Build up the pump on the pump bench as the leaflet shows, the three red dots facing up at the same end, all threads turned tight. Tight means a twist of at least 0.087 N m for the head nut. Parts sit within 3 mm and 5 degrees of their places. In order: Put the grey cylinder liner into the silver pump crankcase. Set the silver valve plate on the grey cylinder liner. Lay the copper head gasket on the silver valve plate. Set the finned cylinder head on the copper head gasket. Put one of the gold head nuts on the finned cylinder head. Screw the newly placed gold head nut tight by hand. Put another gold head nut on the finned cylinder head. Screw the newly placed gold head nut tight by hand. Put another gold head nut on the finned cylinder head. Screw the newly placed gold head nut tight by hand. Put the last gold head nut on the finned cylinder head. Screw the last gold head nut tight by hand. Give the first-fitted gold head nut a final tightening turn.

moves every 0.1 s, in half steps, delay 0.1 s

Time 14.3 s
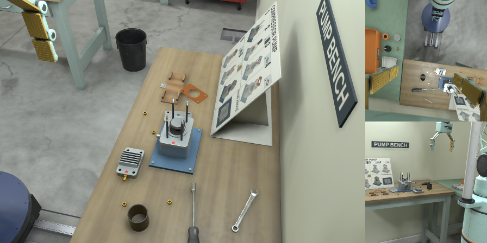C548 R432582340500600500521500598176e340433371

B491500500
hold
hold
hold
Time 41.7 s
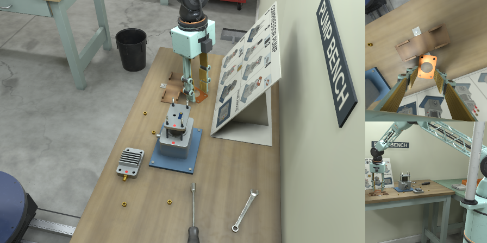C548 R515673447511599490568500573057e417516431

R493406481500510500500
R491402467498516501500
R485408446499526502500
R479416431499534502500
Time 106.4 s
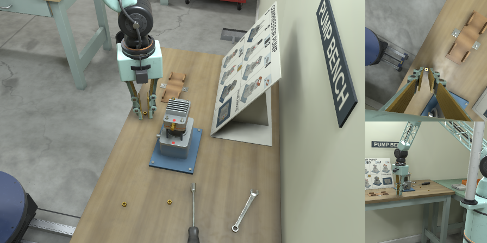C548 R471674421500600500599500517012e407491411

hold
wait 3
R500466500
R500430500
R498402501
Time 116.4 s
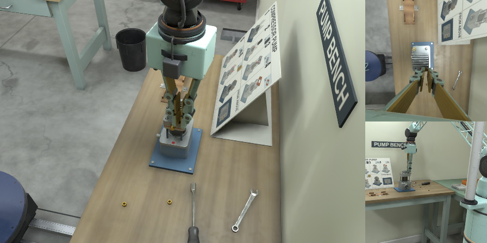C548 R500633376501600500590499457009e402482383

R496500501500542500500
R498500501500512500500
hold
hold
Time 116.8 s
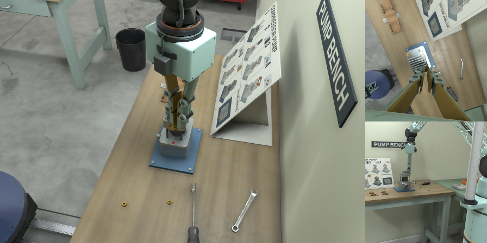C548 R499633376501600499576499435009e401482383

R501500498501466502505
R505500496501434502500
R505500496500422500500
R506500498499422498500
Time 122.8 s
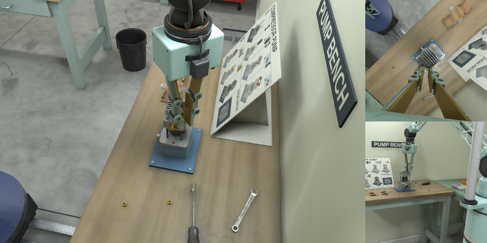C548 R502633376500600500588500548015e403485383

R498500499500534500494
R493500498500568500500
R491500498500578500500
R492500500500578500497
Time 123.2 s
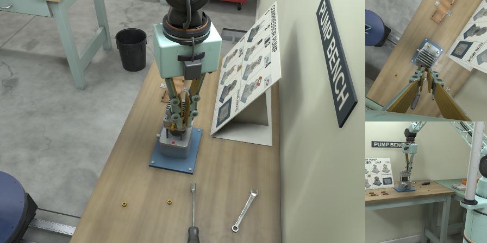C548 R501634376500600500599500516010e403484383

R492498500500578500500
R492498502500578500500
R492498502501576502500
R495498504501566502505
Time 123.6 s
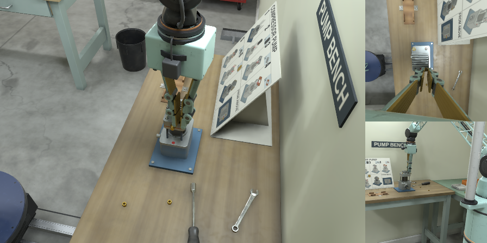C548 R500634376501600500590499457009e402482383

R498498501501510502500
R503498497501450502500
R507498496501424502500
R508502498500422500500
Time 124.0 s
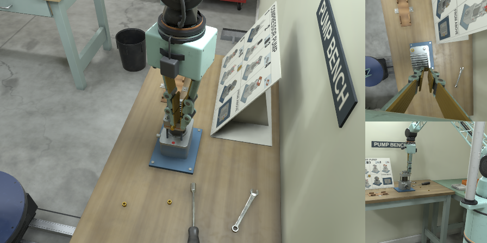C548 R500633376500600500593500462015e402482383

R508502500500422500500
R506500500500422500500
R507500502500422500500
R507500502500434500494
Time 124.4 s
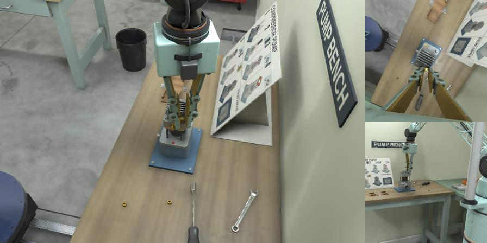C548 R501634376500600500598500522015e403484383

R502500499500490500500
R495500497500550500500
R493500498500576500497
R492500500500578500500
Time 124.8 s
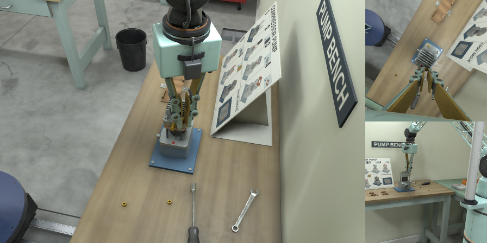C548 R501633376500600500599500517010e403484383

R492500500500578500500
R492500502500578500500
R492500502501578502500
R494500502501566502505
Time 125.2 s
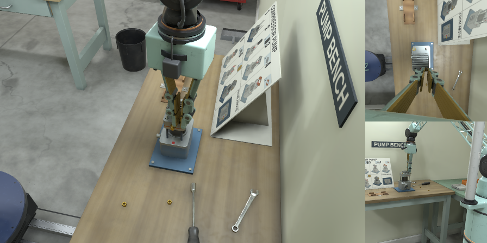C548 R500633376501600500590499457009e402482383

R498500501501510502500
R503500497501450502500
R507500496501424502500
R508500498500422500500
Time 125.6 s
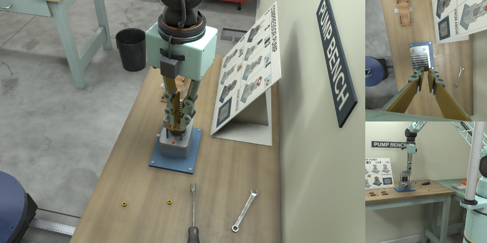C548 R500633376500600500593500462015e402482383

R508500500500422500500
R508500500500422500500
R509500502500424500500
R505500503500434500494
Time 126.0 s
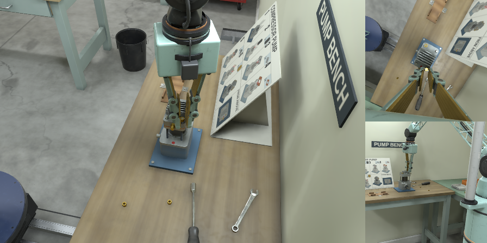C548 R501634376500600500598500522015e403484383

R500500500500490500500
R495502497500548500500
R493500498500574500500
R492500500500580500497
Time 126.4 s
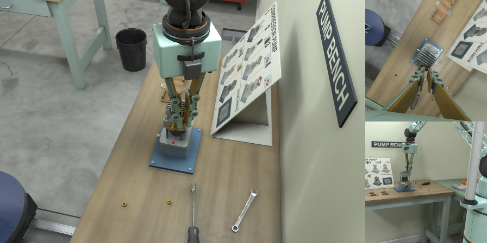C548 R501633376500600500599500517010e403484383

R492500500500578500500
R492500502500578500500
R492500502501578502500
R494500502501566502505
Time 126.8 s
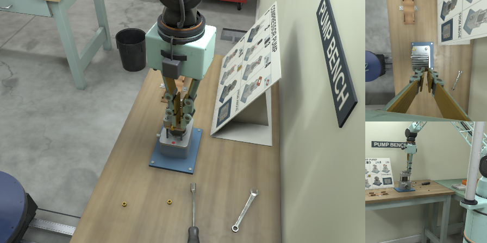C548 R500634376501600500590499457009e402482383

R498500501501510502500
R503500497501450502500
R507500496501424502500
R508500498501422502500
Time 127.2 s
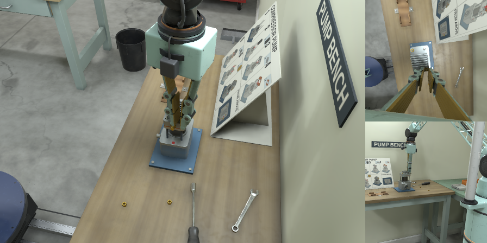C548 R500634376500600500593500462015e402482383

R508500500500422500500
R508500500500422500500
R507500502500422500500
R507500502500434500494
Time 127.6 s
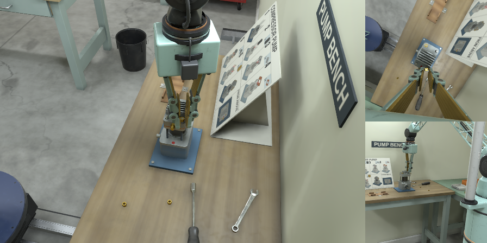C548 R501633376500600500598500522015e403484383

R500500500500490500500
R495500497500550500500
R491500498499576498497
R492500500500578500500
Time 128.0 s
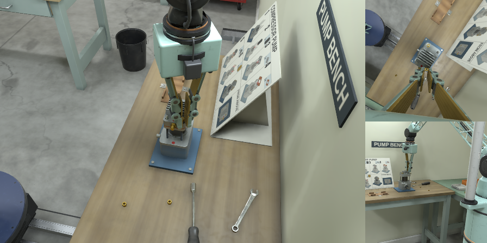C548 R501633376500600500599500517010e403484383

R492500500500578500500
R492500502501578502500
R492500502501578502500
R495500504501572502500
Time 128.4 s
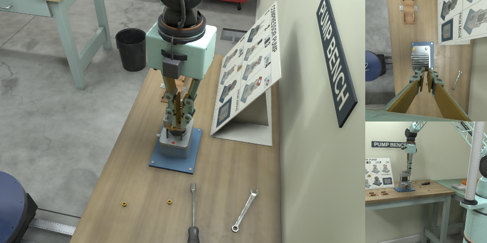C548 R500633376500600500590499457009e402482383

R496500501500542500500
R498500501500512500500
hold
R500500500501500502500
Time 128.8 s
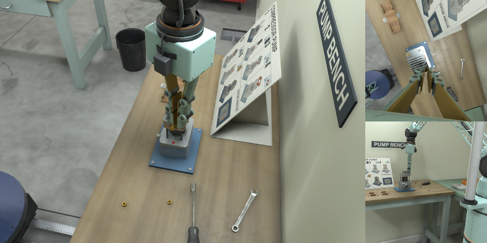C548 R499633376501600499576499435009e401482384

hold
hold
R501500498500466500505
R505500496500432500500
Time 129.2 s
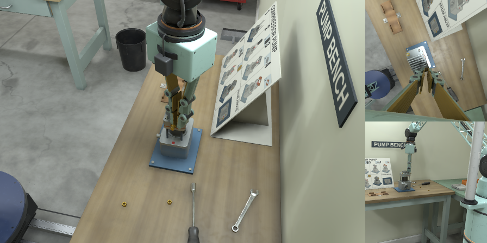C548 R499633376500600500578500437009e402482383

R505500496500422500500
R506500498500422500500
R508500500500422500500
R508500500500424500500
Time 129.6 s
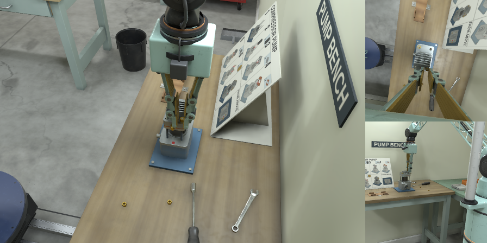C548 R500633376500600500600500492015e402483383

R508500500500424500500
R506500500499434498494
R501502502500488500500
R494500500500548500500
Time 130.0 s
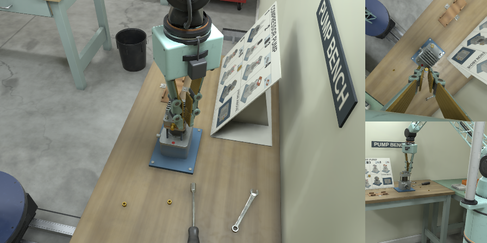C548 R502634376500600500591500541011e403484383

R491500498500576500497
R491498498500580500500
R492498500500578500500
R492498500501578502500
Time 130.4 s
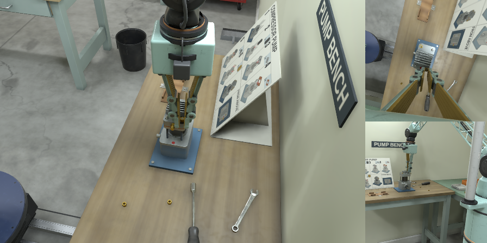C548 R500634376501600500599499487010e402483383

R492498502501578502500
R494498502501566502505
R498498501501510502500
R503498497501452502500
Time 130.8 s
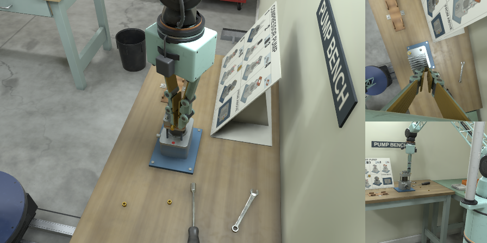C548 R499634376500600500581499441010e402482383

R505498496500426500500
R508500498500420500500
R508500500500422500500
R508502500500424500500
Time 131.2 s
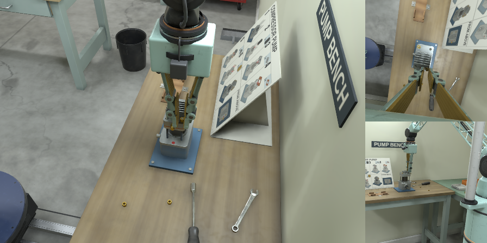C548 R500633376500600500600500492015e402483383

R506500500500422500500
R507500502500434500494
R501500502500490500500
R496502499500548500500
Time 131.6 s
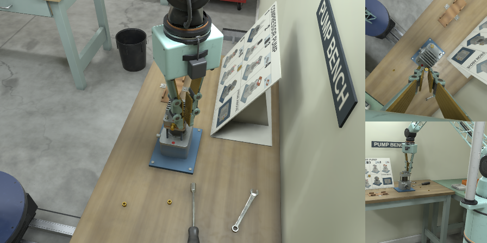C548 R502633376500600500591500540010e403484383

R493500498500574500497
R491500498500580500500
R492500500500580500500
R492500502501576502500
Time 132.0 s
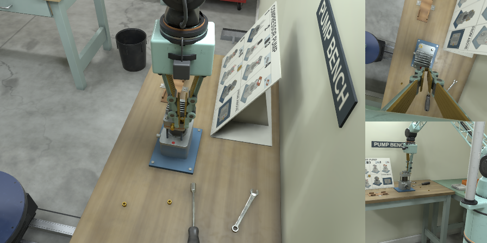C548 R500633376501600500599499486010e402483383

R492500502501576502500
R495500504501566502505
R498500501501510502500
R503500497501452502500
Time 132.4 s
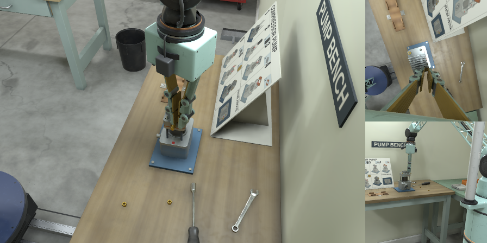C548 R499633376500600500581500441014e401482383

R507500496500426500500
R508500498500420500500
R506500500500422500500
R508500500500424500500
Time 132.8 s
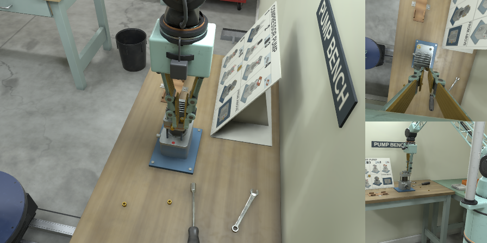C548 R500633376500600500600500492015e402483383

R509500502500422500500
R507500502500434500494
R500500500500490500500
R495500497500548500500
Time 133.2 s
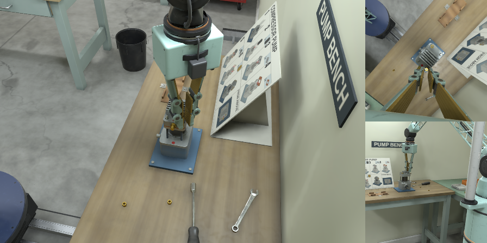C548 R502633376500600500591500540012e403484383

R493500498500574500497
R491500498500580500500
R492500500500580500500
R492500502501578502500
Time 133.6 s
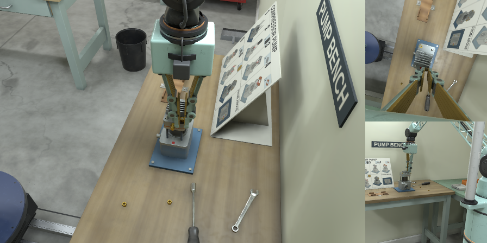C548 R500633376501600500599499486010e402483383

R492500502501576502500
R494500502501566502505
R498500501501510502500
R503500497501450502500
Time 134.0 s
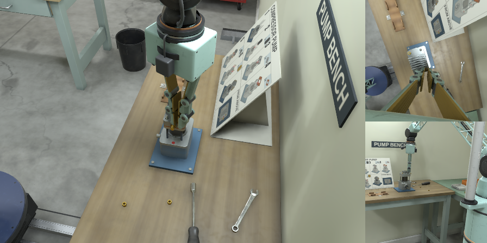C548 R499633376500600500580499440013e401482383

R507500496500424500500
R508500498500422500500
R506500500500422500500
R506500500500422500500
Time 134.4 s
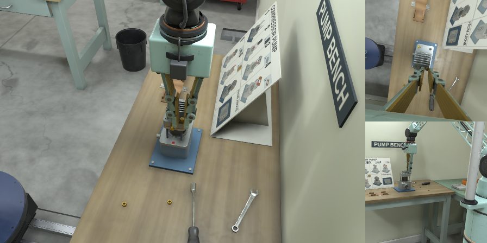C548 R500633376500600500600500492015e402483383

R509500502500424500500
R509500502500428500500
R504502501500456500500
R500500500500486500500
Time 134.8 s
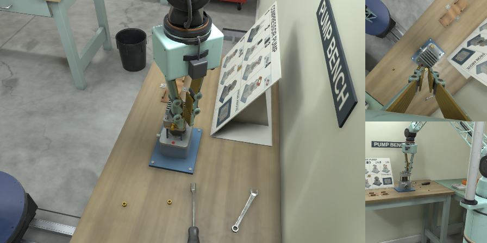C548 R502633376500600500589500545015e403484383

hold
hold
R496502499500534500494
R493500498500568500500
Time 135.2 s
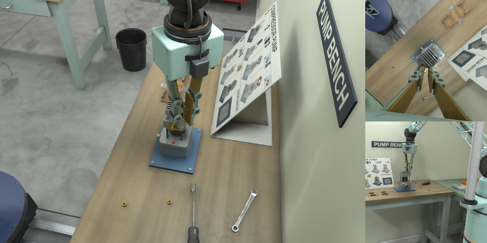C548 R502633376500600500590500544015e403484383

R493500498500578500500
R492500500500578500500
R492500500500578500497
R492500502501576502500
